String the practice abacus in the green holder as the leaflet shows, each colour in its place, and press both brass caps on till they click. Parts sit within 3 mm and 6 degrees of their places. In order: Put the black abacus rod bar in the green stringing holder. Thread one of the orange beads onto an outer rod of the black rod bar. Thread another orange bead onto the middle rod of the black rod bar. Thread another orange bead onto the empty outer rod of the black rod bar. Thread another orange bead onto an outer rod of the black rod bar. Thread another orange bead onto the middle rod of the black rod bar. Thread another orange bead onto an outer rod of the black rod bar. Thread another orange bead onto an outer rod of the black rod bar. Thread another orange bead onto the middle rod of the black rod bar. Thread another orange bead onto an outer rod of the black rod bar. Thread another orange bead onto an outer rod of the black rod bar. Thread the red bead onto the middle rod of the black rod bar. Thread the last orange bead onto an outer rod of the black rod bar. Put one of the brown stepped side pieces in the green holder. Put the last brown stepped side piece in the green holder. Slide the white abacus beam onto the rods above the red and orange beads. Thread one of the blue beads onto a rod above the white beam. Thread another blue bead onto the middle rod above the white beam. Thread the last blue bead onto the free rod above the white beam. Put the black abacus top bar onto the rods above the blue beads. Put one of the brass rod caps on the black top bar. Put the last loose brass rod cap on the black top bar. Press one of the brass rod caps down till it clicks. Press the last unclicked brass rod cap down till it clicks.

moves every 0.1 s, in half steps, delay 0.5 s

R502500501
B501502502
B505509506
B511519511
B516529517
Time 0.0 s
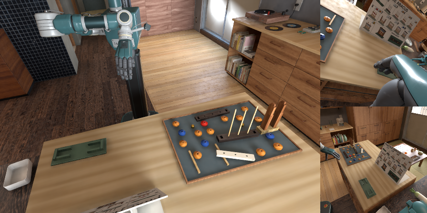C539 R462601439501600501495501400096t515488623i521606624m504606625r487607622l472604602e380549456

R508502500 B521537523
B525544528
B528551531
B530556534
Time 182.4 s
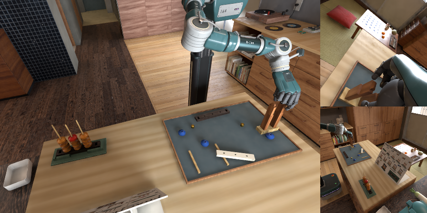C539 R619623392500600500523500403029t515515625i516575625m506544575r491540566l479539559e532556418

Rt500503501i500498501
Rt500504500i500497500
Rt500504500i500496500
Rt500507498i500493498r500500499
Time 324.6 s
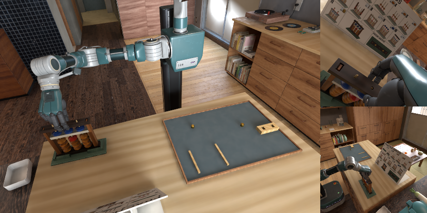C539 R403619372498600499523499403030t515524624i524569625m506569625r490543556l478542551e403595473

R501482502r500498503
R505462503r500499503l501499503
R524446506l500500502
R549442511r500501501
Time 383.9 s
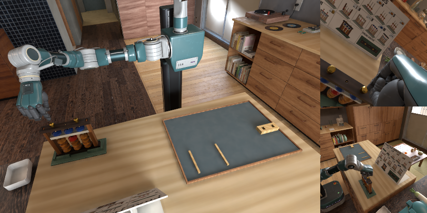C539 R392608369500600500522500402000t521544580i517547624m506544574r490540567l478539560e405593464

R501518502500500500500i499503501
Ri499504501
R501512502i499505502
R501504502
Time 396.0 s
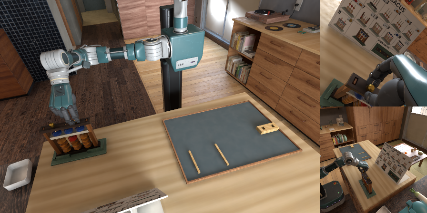C539 R414614374500600500523500403016t515530624i523560625m506562625r490543556l478541551e403594474

R474450497
R443450491
R417466484r500501501
R410488481r500501501
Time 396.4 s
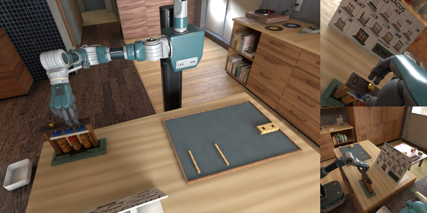C539 R413614374500600500523500403028t515526624i523569625m506568625r490540561l479540557e403594474

R430506486r500501501l500499500
R457514493r500500501
R481512499
R496504501
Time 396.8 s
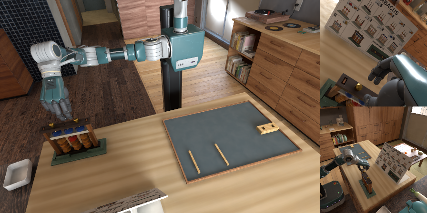C539 R408605373500600500523500403028t515526624i523568625m506568625r490539564l479540559e404593469

R502500501499502502500
hold
hold
R503512503
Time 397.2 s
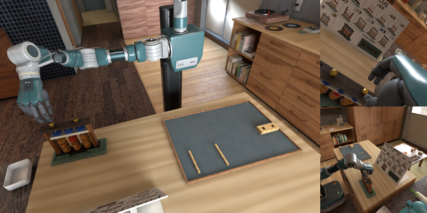C539 R393605370501600500523500403028t515526624i523568625m506568625r490540565l478539559e405593463

R503524503
R503526503
R503522503
R502520501
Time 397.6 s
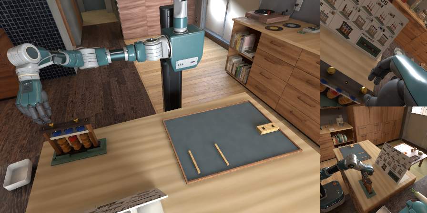C539 R392606369500600500522500402028t515526624i523568625m506568625r490540566l478539559e405593463

R501518504
R501510502
hold
hold
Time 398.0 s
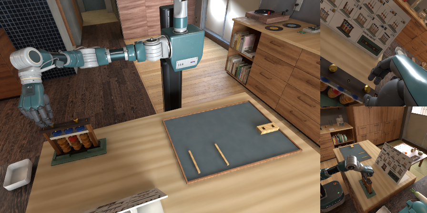C539 R392610370500600500522500402028t515526624i523568625m506568625r490540566l478539559e405593466

hold
R503498503
hold
Rt500504500i500496500m500495500
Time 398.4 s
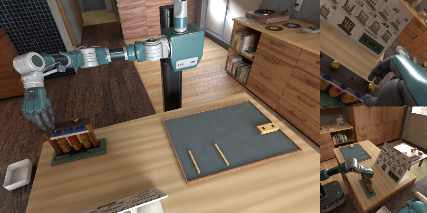C539 R392614370500600500522500402028t515526624i523568625m506568625r490540566l478539559e404593467

hold
Rt500504500i500496500m500495500
Rt500503500i500496500m500495500
Rt500503500i500496500m500495500
Rt500503500i500496500m500495500
Rt500503500i500496500m501500500
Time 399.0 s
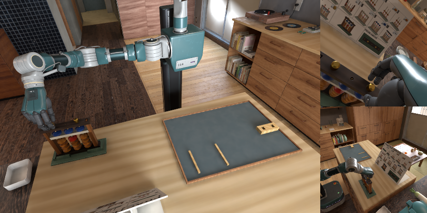C539 R392614370500600500522500402026t515526624i523568625m506567625r490540566l478539559e404593467

Rt500504500i500496500m500501500
Ri500495500
Rt499500500i500499500m500498499
Rt500504499i500498499m500495499r500500499
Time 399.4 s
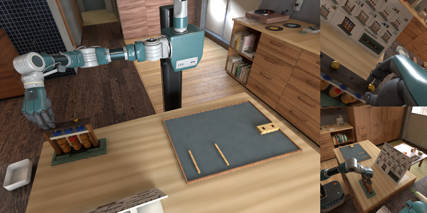C539 R392614370500600500522500402016t515531624i523562625m506561625r490540566l478539559e404593467

Rt501509497i499497498m500494498r500500497l501501498
Rl501501497
Rt501507498m500497498r500500497
Rm500496498r500500497l501500498
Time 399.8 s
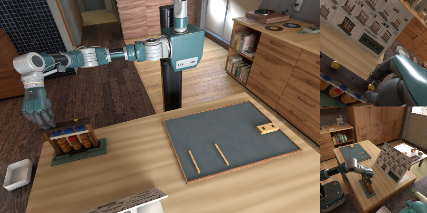C539 R392614370500600500522500402011t515534624i524558626m506561626r490540566l478539559e404593467

Rl500500498
Rr500500497l500500498
hold
Rr499501497l500501498
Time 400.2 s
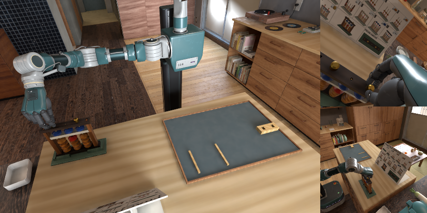C539 R392614370500600500522500402009t515535624i524558625m506559625r491540563l479539557e404593467

hold
hold
R502494501r500501499l500501498
R502490501
R502490501
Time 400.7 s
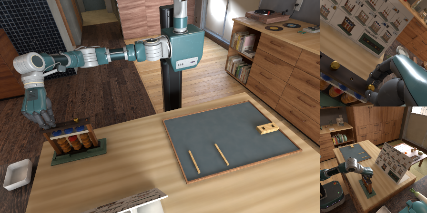C539 R392614370500600500522500402009t515534624i523558625m507559625r490540559l479540554e404593467

Rr500502499
hold
hold
R501492504
R501486504
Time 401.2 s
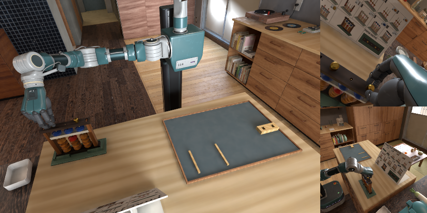C539 R392613370500600500522500402009t515534624i523558625m507559625r490541557l478541552e404593467

R503486503
R502494501502500499500
R502502501
R501508502
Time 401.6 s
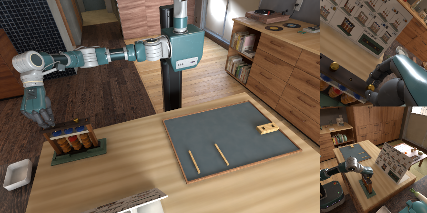C539 R392613370500600500522500402009t515534624i523558625m507559625r490543556l478541551e404593467

R501510504
R501510504
hold
hold
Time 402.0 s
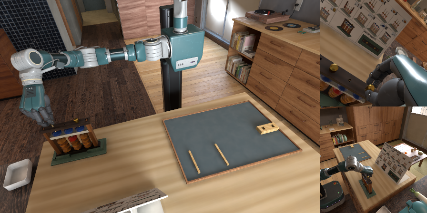C539 R392611370500600500522500402009t515534624i523558625m507559625r490543556l478541551e405593466

R502498501
hold
hold
R503500503
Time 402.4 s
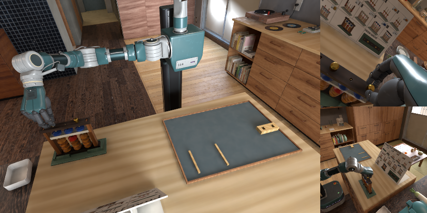C539 R392613370500600501522501402009t515534624i523558625m507559625r490543556l478541551e404593466

R503504503
hold
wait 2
Rt500503499i500499500m500498499
Rt501500500i500499500m500499500
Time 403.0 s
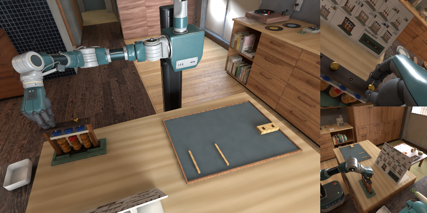C539 R392614370500600501522500402009t515534624i523558625m507559625r490543556l478541551e404593467

Rt500499500i500501500m500501500
Rt500498500i500502500m500502500
Rt500498500i500503500m500503500
Rt500497500i500503500m500503500
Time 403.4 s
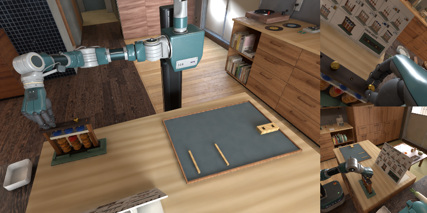C539 R392614370500600501522500402009t515534624i523558625m507559625r490543556l478541551e404593467

Rt500494500i500507500m500508500r500499502l500499501
Ri500507500r500497504l501498505
Rt500496500m500504500r500498506l500499504
Rr500499503l500499503
